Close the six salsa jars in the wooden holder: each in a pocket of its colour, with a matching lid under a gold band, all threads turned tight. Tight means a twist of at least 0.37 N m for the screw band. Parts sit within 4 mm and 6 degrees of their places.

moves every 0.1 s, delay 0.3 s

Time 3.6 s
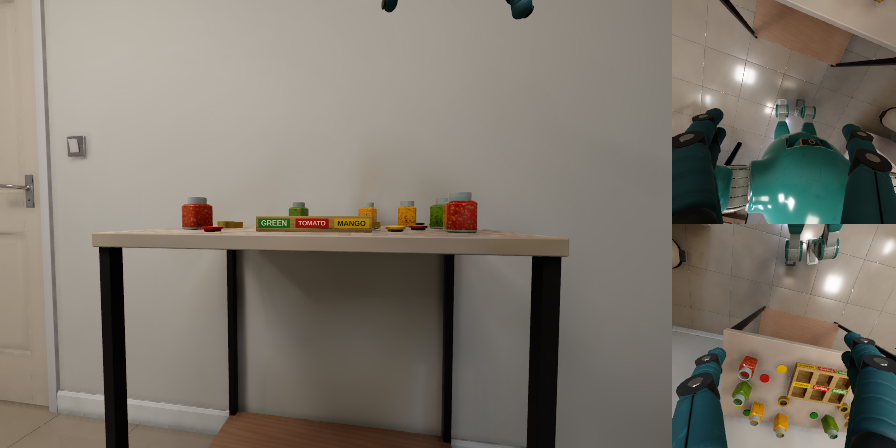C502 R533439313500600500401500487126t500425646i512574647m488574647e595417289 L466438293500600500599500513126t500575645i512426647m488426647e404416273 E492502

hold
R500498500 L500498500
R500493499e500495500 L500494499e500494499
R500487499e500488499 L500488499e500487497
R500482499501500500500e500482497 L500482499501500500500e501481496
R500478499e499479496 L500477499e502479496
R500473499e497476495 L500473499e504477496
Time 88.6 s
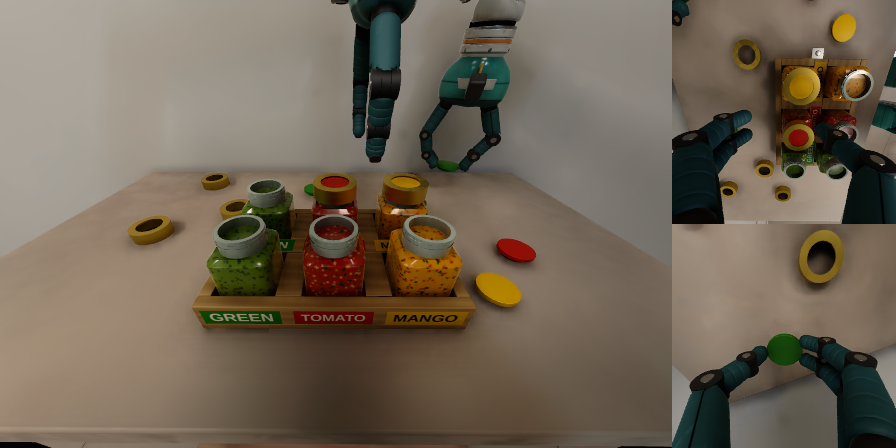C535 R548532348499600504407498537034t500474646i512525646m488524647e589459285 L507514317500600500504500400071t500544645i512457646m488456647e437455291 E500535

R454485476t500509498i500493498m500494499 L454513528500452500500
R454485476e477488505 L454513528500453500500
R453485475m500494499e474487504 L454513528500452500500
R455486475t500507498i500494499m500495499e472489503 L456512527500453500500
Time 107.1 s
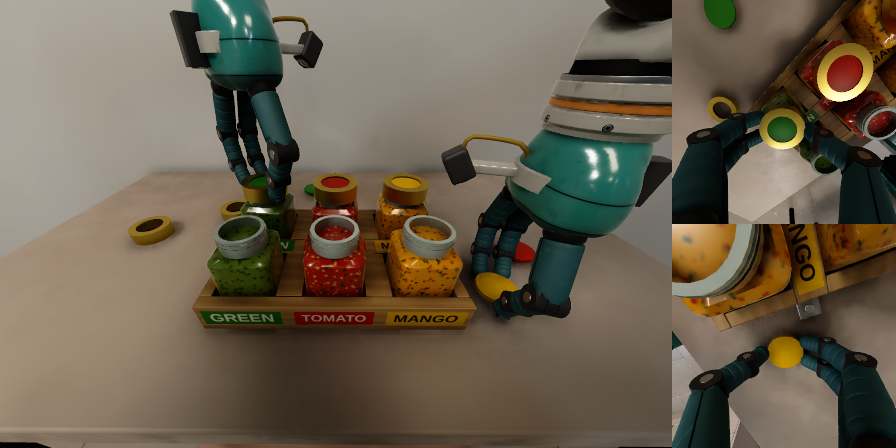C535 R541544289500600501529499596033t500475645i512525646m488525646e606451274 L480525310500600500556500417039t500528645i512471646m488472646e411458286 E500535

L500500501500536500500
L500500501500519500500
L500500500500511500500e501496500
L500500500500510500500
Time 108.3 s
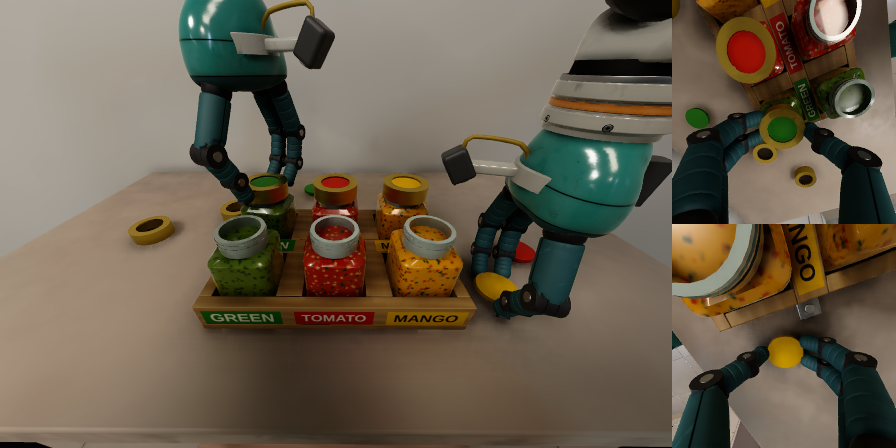C535 R541544289500600501529499596033t500475645i512525646m488525646e606451275 L480525310500600500454500411040t500528645i512471646m488472646e411459285 E500535

L501500500500505499500t500467486i500528490m500526491
L502500500500505499500
L502500500500505500500
L502500500500505500500
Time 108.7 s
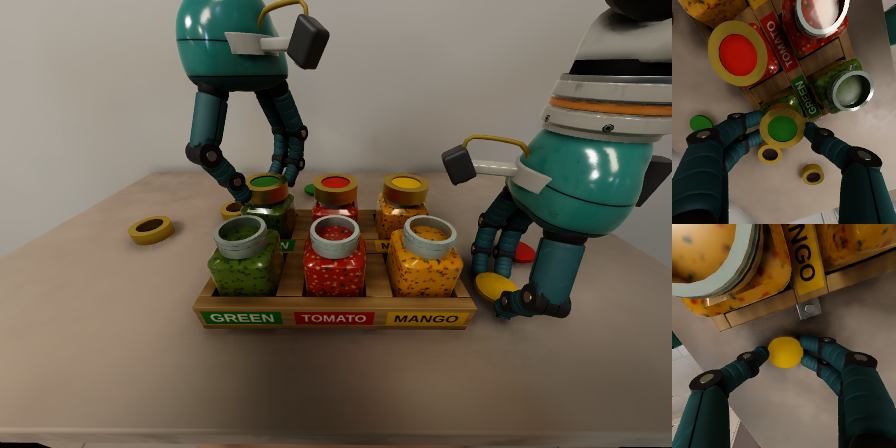C535 R541544289500600501529499596033t500475645i512525646m488525646e606451274 L479525310500600500446500416040t500528645i512471646m488473646e410459285 E500535

L502500500500505500500
L502500500500506500500
R500500500 L500500500500499500500
hold
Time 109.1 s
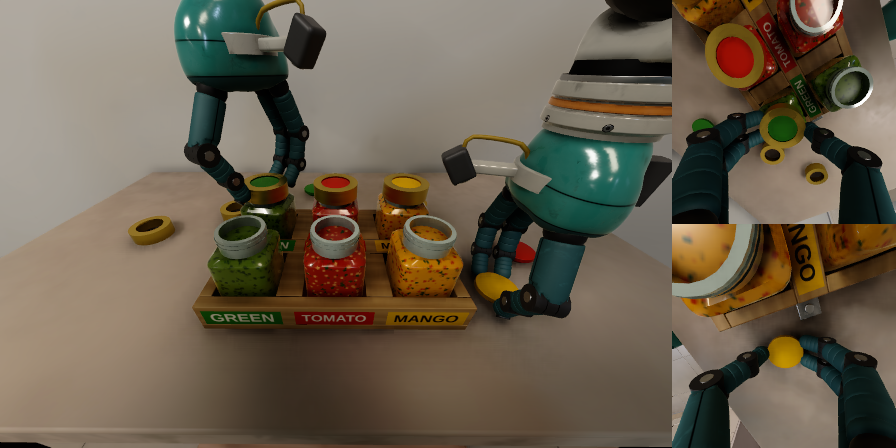C535 R541544289500600501529499596033t500475645i512525646m488525646e606451274 L479525310500600500443500418040t500528645i512471646m488473646e410459285 E500535

hold
hold
hold
R500487500 L501500500500493500500t500482495i500515497m500513497
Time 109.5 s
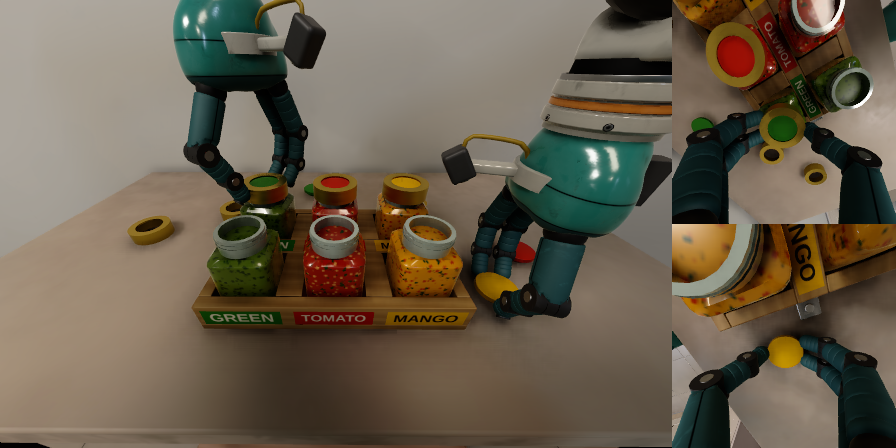C535 R541544289500600501529499596033t500475645i512525646m488525646e606451274 L479525310500600500444500417039t500528645i512471646m488473646e410459285 E500535

R500473500 L501500500500485500500t500501500i500501500m500501500
R497459500 L500500500500489500500t500501500i500498500m500499500
R492453500 L500500500500496500500t500502500i500497500m500498500
R478456498e486475501 L500499500t500502500i500496500m500497500
R466468497e473480512 L500497500t500507500i500492500m500492500
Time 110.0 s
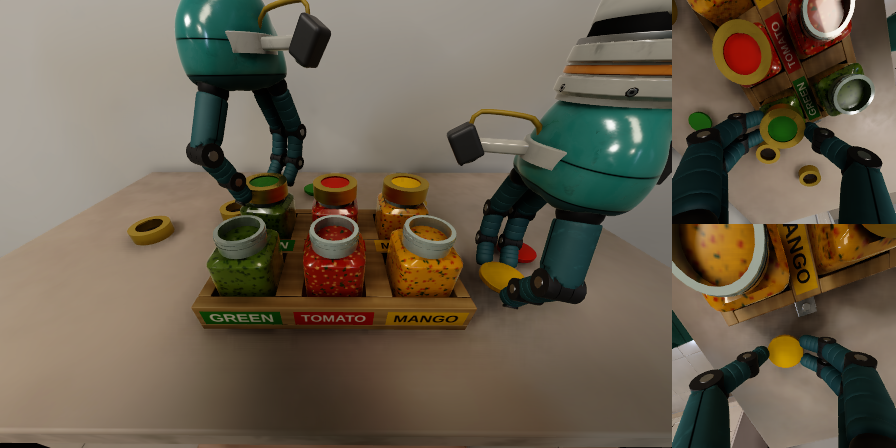C535 R541538289500600501529499596033t500475645i512525646m488525646e607448273 L480525310500600500453500411041t500529645i512471647m488471647e410459285 E500535

R463482498t500511497i500494499 L499491500t500511500i500491500m500489500
R469494498 L500487502t500508500m500491500
R482497499 L504481513500499500500m500495500
R493500499 L508482525500498500500
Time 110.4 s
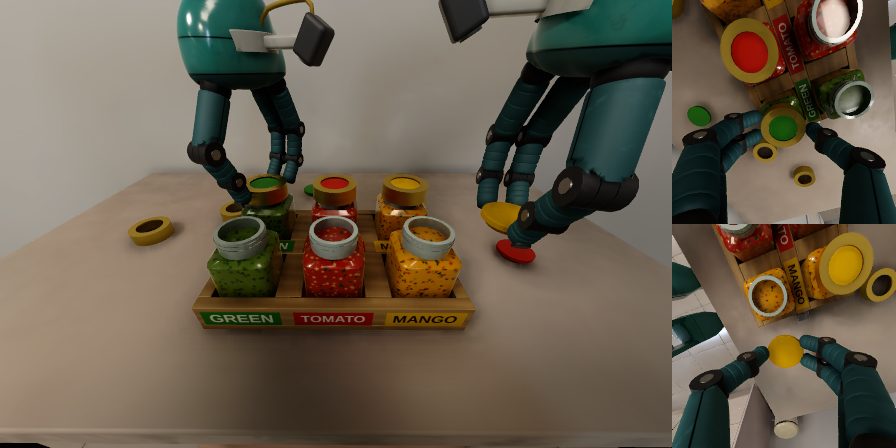C535 R532521288500600501529499596033t500475645i512525646m488525646e601438273 L480524310500600501457501410050t500534645i512466647m488468647e410459285 E500535

Rt500507498i500496500m500493499 L512492538500498500500
Rt500505499i500497500m500495499 L515503547500497500500
L515510551501497500500
Rt500504499i500497499m500495499 L515514550501497500500
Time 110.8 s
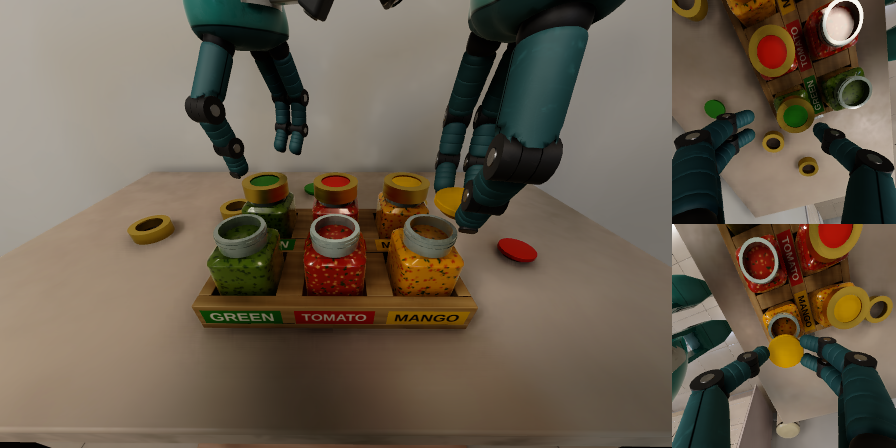C535 R523518288501600501529499596033t500476645i512525646m488525646e594437278 L481517316500600500458500409065t500541645i512460647m488459647e413456286 E500535

Rt500504499i500498499m500496499 L514524544501497500500
R500500500t500503499i500499499m500497499 L511533536502497500500
Ri500499500 L507536524502497500500
Rm500496499 L503531511
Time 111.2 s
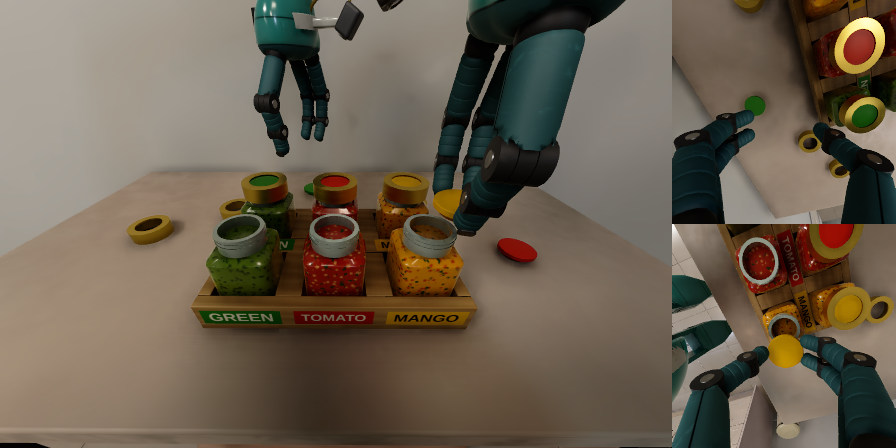C535 R523519288500600501529499596034t500475645i512525647m488526647e594437278 L488520337500600500462500407065t500541645i512459647m488459647e430460291 E500535

Rt500506498i500497499m500494499 L501519504
Rt500507498i500496499 L500509501
Rt500507498i500495499m500493499
hold
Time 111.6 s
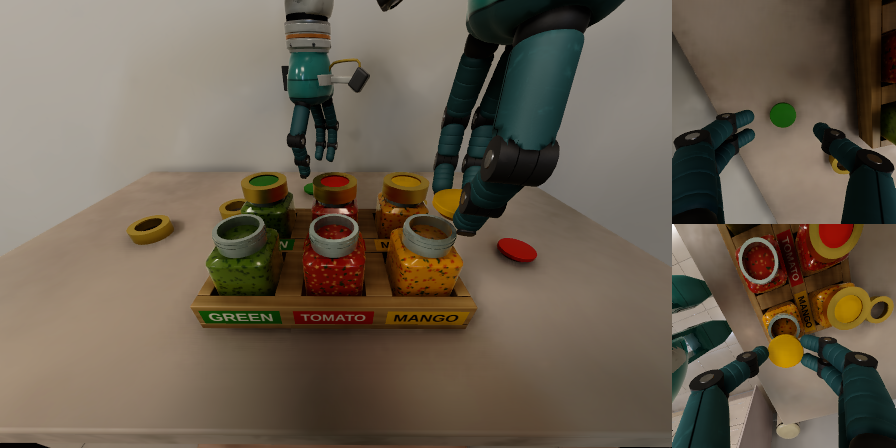C535 R523519288500600501529499596034t500475645i512526647m488526647e593437278 L491533348500600501466501406065t500541645i512459647m488459647e442468292 E500535

hold
Ri500496499
Rt500506499i500497500m500495499
Rt500505499
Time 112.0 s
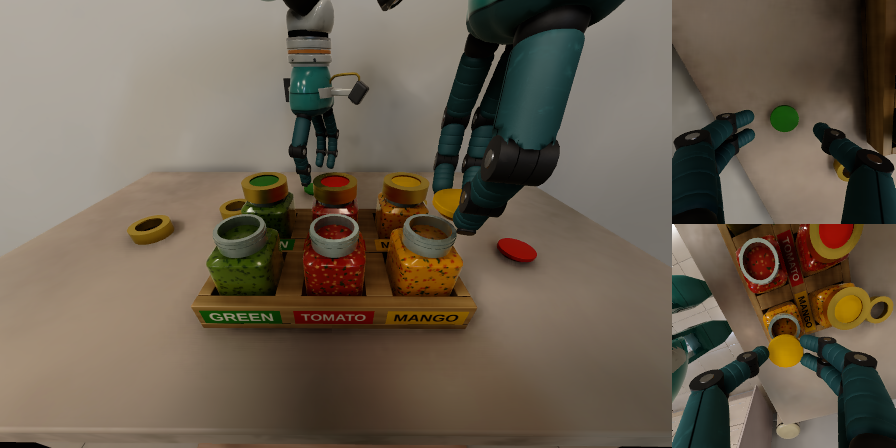C535 R523518288500600501529499596033t500475645i512525646m488526647e594437278 L491536348500600501466502406065t500541645i512459647m488459647e442469292 E500535

hold
Rt500504499i500498499m500496499
R499500500t500503499i500499499m500497499 L500501500t500496500i500504500m500504500
R496502501499500501500 L498509500t500488500i500512500m500512500
R492504503i500499500 L496518500t500488500i500512500m500512500
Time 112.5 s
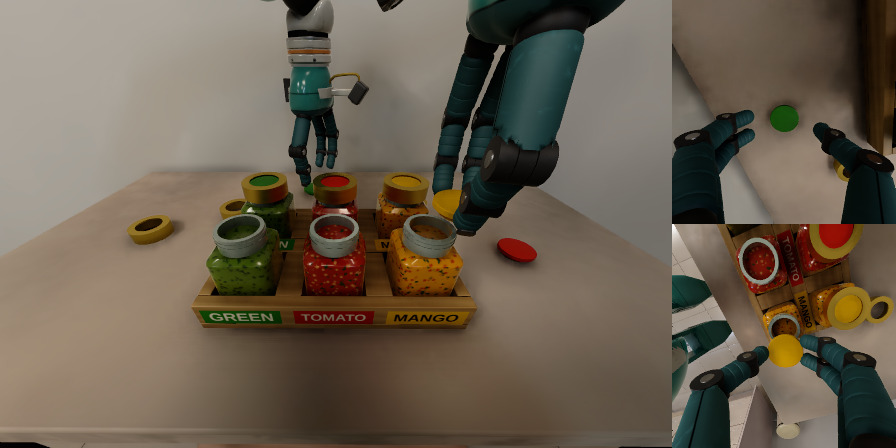C535 R523519288500600501529499596034t500475645i512525647m488526647e594437278 L491536348500600502466502406065t500541645i512459647m488459647e442469292 E500535

R491506503498500501500t500505499i500497500m500496499 L497521501t500489500i500512500m500512500
R491506503t500506499i500496500m500494499 L499516501t500492498i500506499m500506499
R495507502499500501500t500506498i500496499 L500509500t500497500i500503500m500503500
R499508501500500501500 L500503500t500492498i500506498m500506498
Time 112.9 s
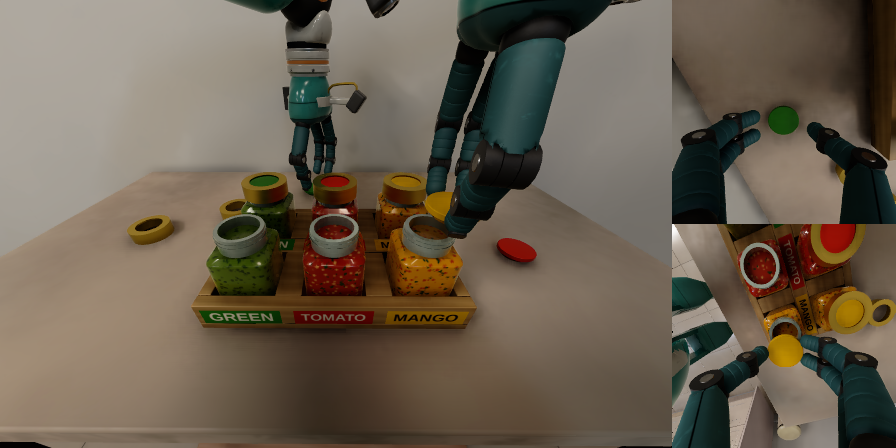C535 R521519288500600500529500596034t500474645i512526647m488526647e592438279 L490540348500600501466501406047t500532646i512468647m488468647e442471291 E500535

R500508500t500504499i500498499m500496499 Lt500484495i500513497m500513497
R500506500t500503499 Lt500477491i500519494m500518494
R500503500t500504499 Lt500480493i500516496m500516496
Ri500498500 L500501500t500482494i500514496m500514496
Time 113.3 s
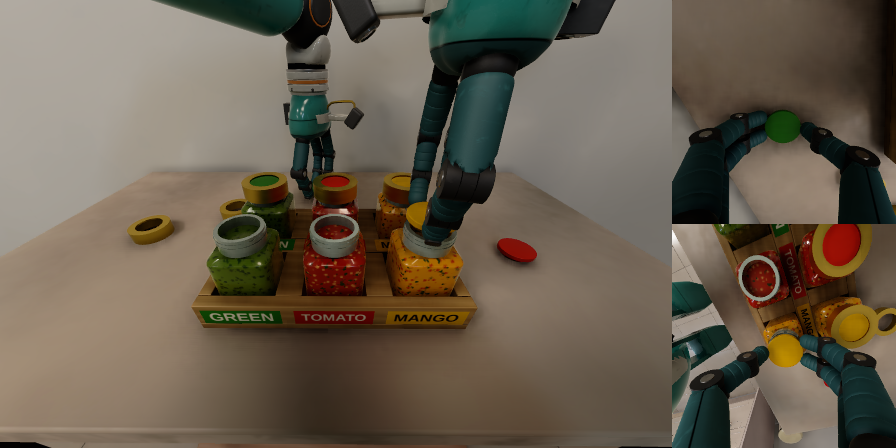C535 R519522289498600498529502596033t500475645i512525647m488525647e591440281 L490544348500600501466502406035t500526645i512474646m488474646e443473291 E500535

Rt500506499i500497500 Lt500484495i500513497m500512497
Rm500495499 Lt500486496i500512497m500511497
Lt500487496i500511497m500510497
Rt500504499m500496499 Lt500488497i500510498m500510498
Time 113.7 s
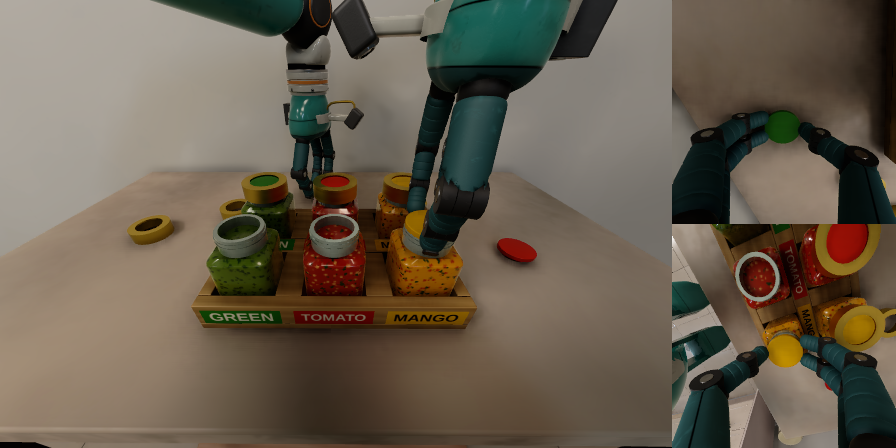C535 R519524289498600498529502596034t500474645i512525647m488526647e590441281 L490544348500600501466501406032t500524644i512476646m488476646e443473291 E500535

Rt500503499i500498499 Lt500489497i500509498m500509498
Rm500497499
Rt500502500i500499500 L500499500t500490497i500508498m500508498
Rt500501500m500499500 L500490500m500507498
Rt500499500i500501500m500501500 L500478500500501500500t500491498i500507498
Rt500498500i500502500m500502500 L499463498500503500500
Rt500497500i500504500m500504500 L498456493500504500500
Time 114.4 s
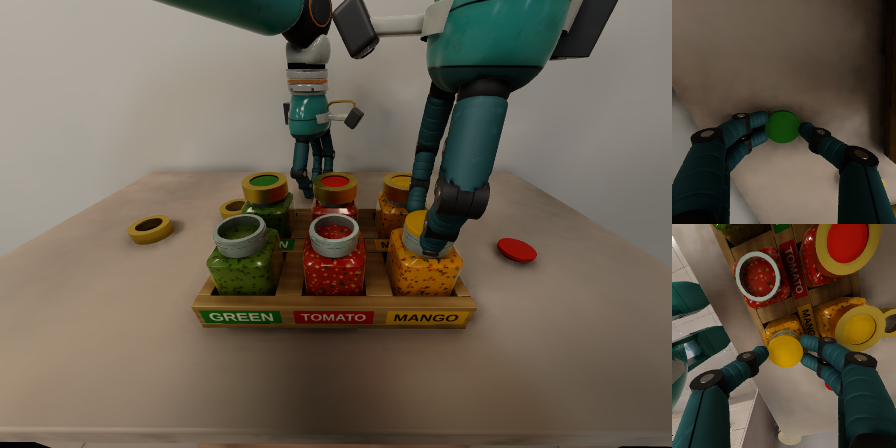C535 R519524289498600498529502596034t500474645i512526647m488526647e590441281 L490543348500600501466501406032t500525645i512475646m488475646e442473291 E500535

R500499500500499500500t500496500i500505500m500505500 L496458482500505500500t500491498i500506499m500506499
R500497500t500489500i500512500m500511500 L493466471499505500500t500492498i500505499m500505499
R500492500t500487500i500512500m500511500 L490477462499505500500t500493498m500504499
R501487501 L489487455499505500500t500495498i500504499m500504499
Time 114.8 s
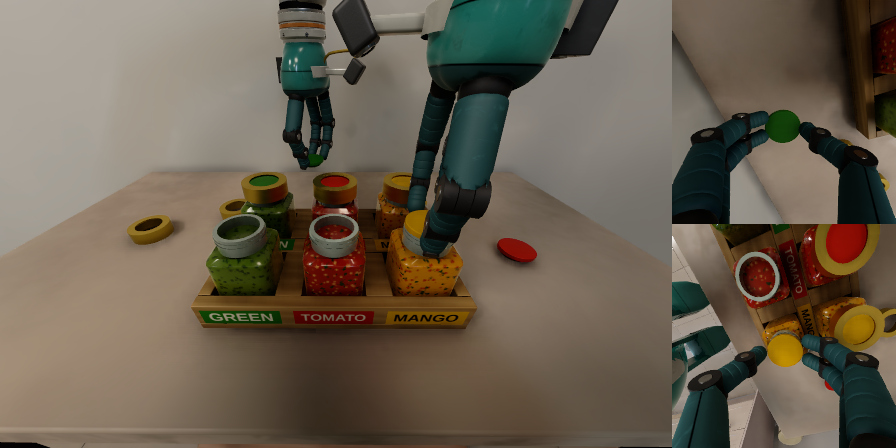C535 R519524289498600499529502596040t500472646i512528647m488529647e590441281 L489527346501600502461502408033t500525645i512476646m488476646e439465292 E500535

R510486504 L488493452499505500500t500496499m500503500e465489490
R522489509 L488495452499505500500i500503500
R533501513 L489495452499505500500t500494498i500504499m500504499
R540514516500500499500 L489497451499505500500
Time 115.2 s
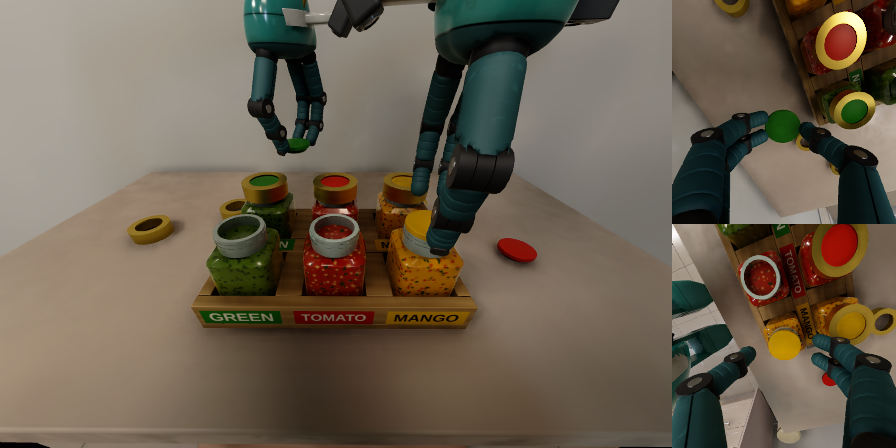C535 R520520289498600498528502596063t500459646i512540647m488539647e591439280 L485518328501600502454502411033t500525645i512475646m488475646e423458290 E500535

R543519517501500499500e527508485 L489497452499505500500t500494499
R542520517501501499500 L489499455499505500500
R541521516501501499500 L491505464499504500500t500493498i500505499m500505499
R539522515501500499500 L494510476499503500500t500494498m500504499
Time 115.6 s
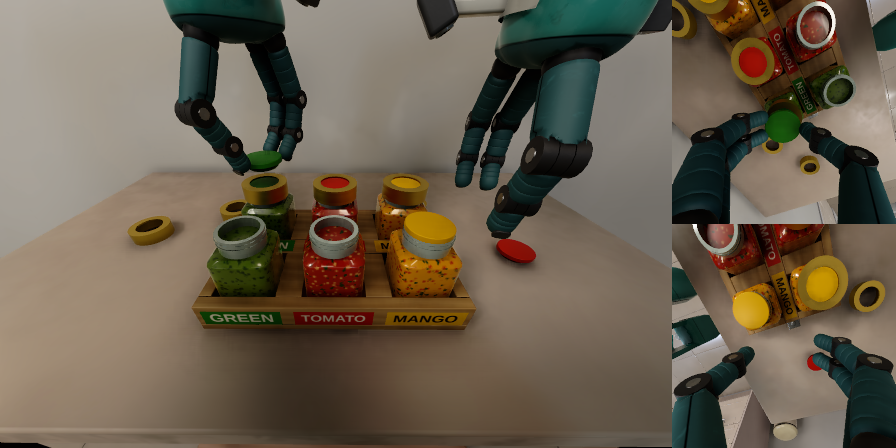C535 R535522296499600499528501596065t500458646i512541647m488540647e602441274 L480517307501600502447502415033t500525645i512475646m488475646e410455285 E500535

R530521513501500499500 L498508487t500495499i500503500m500503500
R520518509 L500503495t500496499
R510511504 L500501499
R504505502 Lt500497499i500503499m500502499
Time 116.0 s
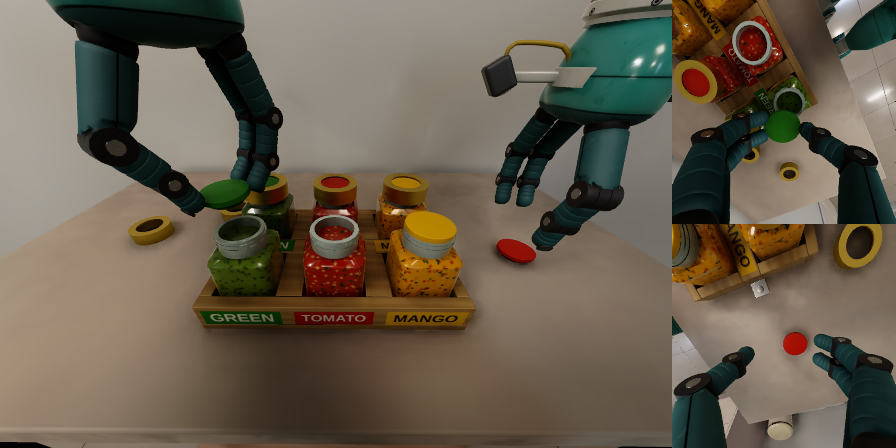C535 R552532302500600500529500596065t500458646i512541647m488540647e612445268 L476519293501600501443502418033t500525645i512475646m488475646e403455281 E500535

Li500502499
Lt500498500
hold
Lt500494498i500504499m500504499
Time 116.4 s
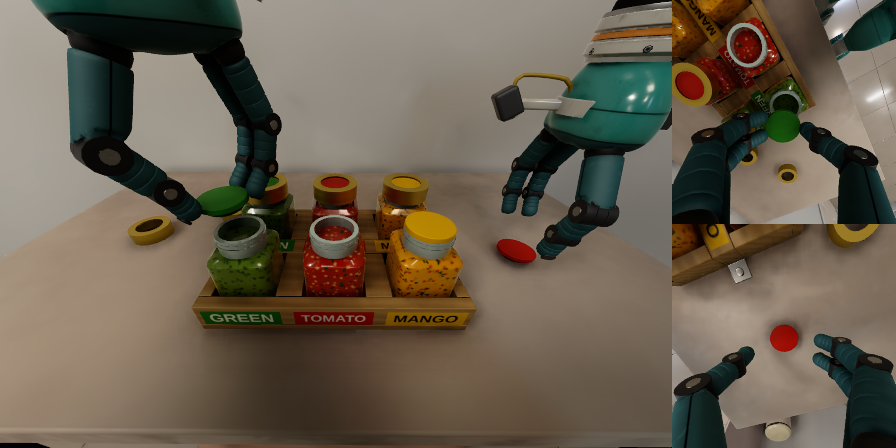C535 R556535304500600501529499596065t500458646i512541647m488540647e614448266 L476519293501600501443501418034t500526645i512475647m488475647e403456281 E500535

hold
Lm500503500
Lt500495499
Lt500494498i500505499m500505499
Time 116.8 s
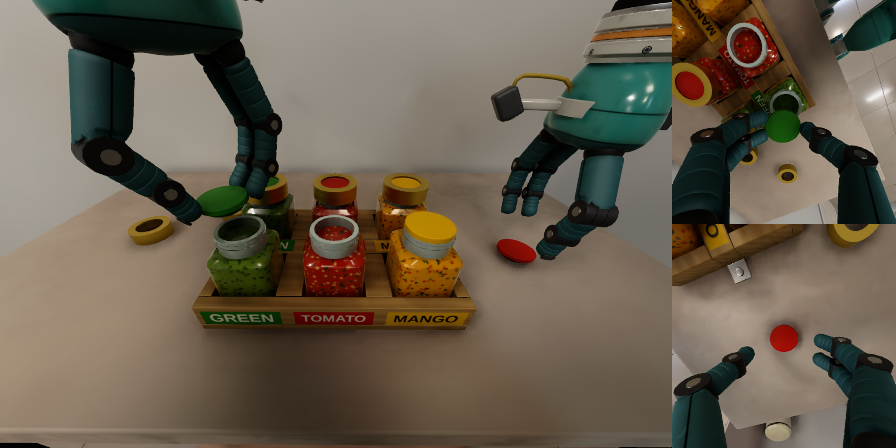C535 R556536304500600501529499596065t500458646i512541647m488540647e614448266 L476519293501600501443501418034t500526645i512475646m488475646e403456281 E500535

R500502500t500504500i500496500m500496500 Lt500494499
R500510499t500512500i500488500m500488500 L503501497498500501500t500495499i500504499m500504499
R500519499t500512500m500488500 L507503495496500501500
R500522500t500512500i500488500m500489500e496508506 L508505494496500501500t500496499i500503500m500503500
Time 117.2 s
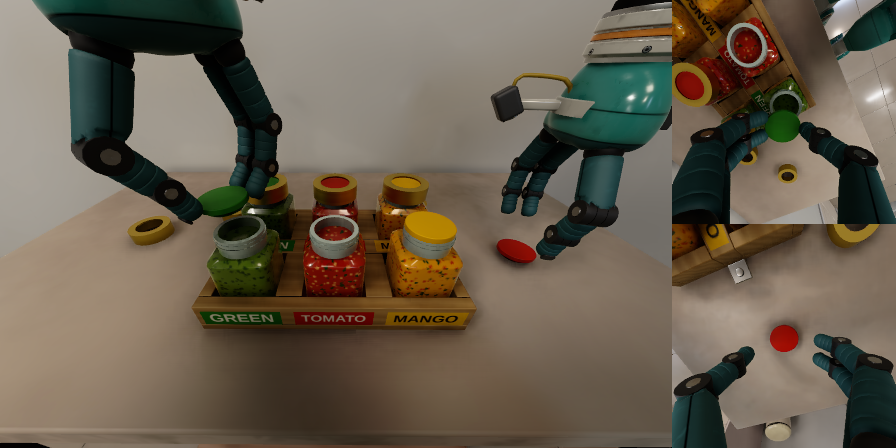C535 R556536304500600501529499596065t500458646i512541647m488540647e614448266 L476519293501600501443501418033t500525645i512475646m488475647e403456281 E500535

R500519500t500509498i500493498m500493498 L506506495496500501500t500497499i500502500m500502500
R500510500t500503500i500497500m500497500 L503506497
R500503500501500500500t500509497i500492498m500493498 L501507499t500498500i500502500m500502500
R500502500t500517495i500487497m500487497 L500507500i500501500m500501500
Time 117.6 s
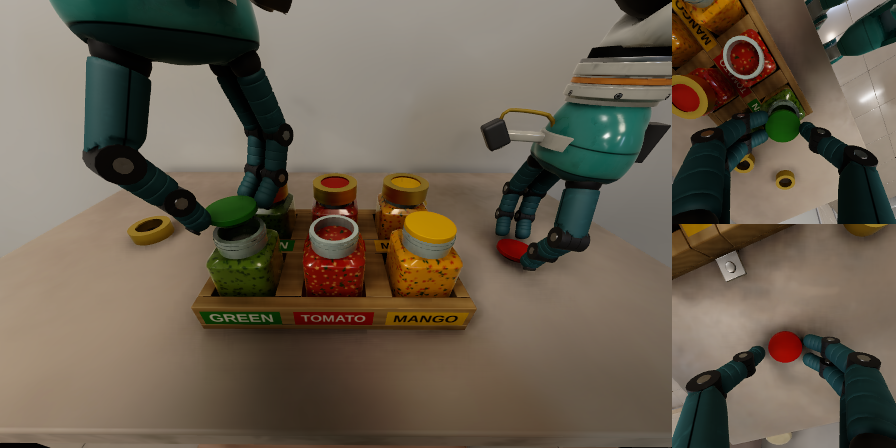C535 R556543304500600500529500596039t500472646i512528647m488528647e613451268 L479521290499600496443496418034t500525645i512475647m488475647e406457283 E500535

Rt500522492i500483495m500483495 L500505500t500499500
Rt500519494i500485496m500485496 L501503500
Rt500517494i500486496m500487496
Rt500514496i500488497m500488497
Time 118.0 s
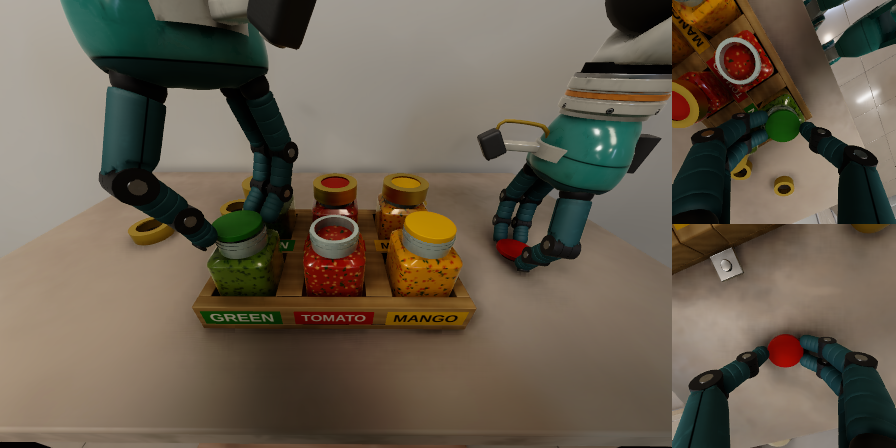C535 R556545304500600501529499596032t500475644i512525646m488525646e613452269 L479524290499600495443495418034t500526646i512474647m488475647e407459284 E500535

Rt500513496i500489497m500490497
Rt500512497i500490498m500491498
Rt500511497i500491498 L499500501
Rt500510497m500492498
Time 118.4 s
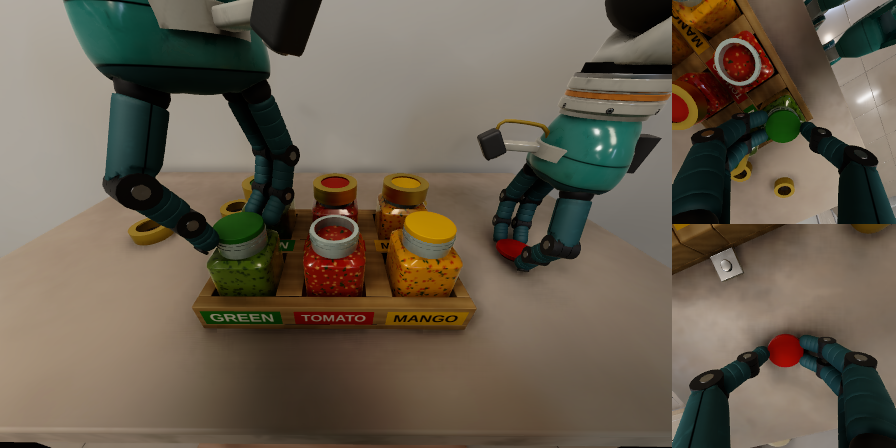C535 R556545304500600501529499596032t500476644i512525646m488524646e613452269 L480524290499600495443495418035t500526646i512474647m488475647e407459284 E500535

Ri500492498
Lt500499500i500501500m500500499
Rt500509497 Li500501500m500500499
R500499500 Lt500501500i500499500m500499500
R500488500 Lt500502500i500498500m500498501
R499474500t500511497 L500500500500499500500t500504500i500496500m500496501
R495459499 L500498500t500505500i500495500m500495500
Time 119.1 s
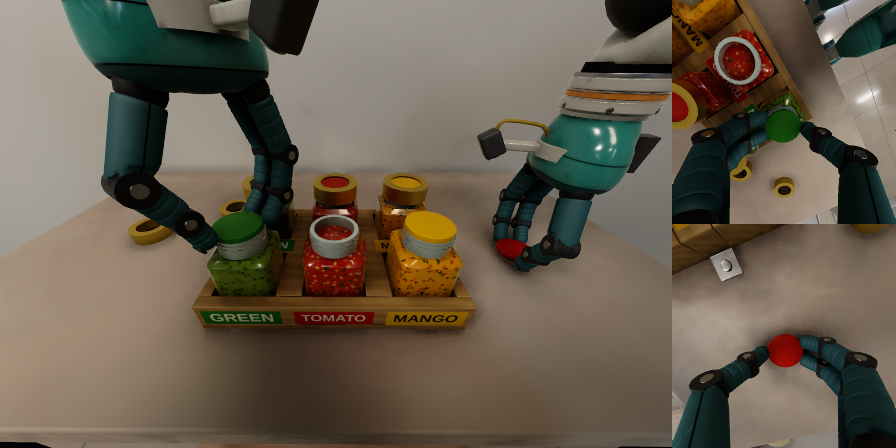C535 R556544304500600501529499596032t500475645i512525646m488525646e613452269 L479524290499600495443495418035t500527646i512474647m488474646e407459284 E500535

R489452496 L500497500t500511500i500489500m500489500
R475457492e489477502 L500492500t500515500i500485500m500485500
R462468488 L499488501500498500500
R453481486 L492485505501485501500m500493499
